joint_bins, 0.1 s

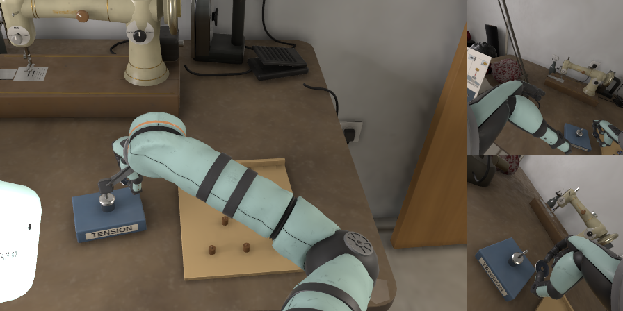R joints 74 52 -42 101 73 -83 63, 644 -131 875, 14 4 -99, 93 33 14, 12, tips 14 21 91, 15 54 92, 5 37 57. L joints 105 67 -45 140 104 -121 -165, 479 81 1089, 48 -67 -57, -76 -64 10, 81, tips 13 10 103, 18 -89 104, 3 -89 105. Torso joints 131. Base. Camera -40 -180 1511, 75 -14 -65, -15 -99 4

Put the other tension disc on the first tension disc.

137 118 124 111 137 124 119 33 128 128 128 128 128 128 128 128 128 128 128 128 128 128 128 128 255 128 128 128 128 128 128 128 128 128 128 128 128 128
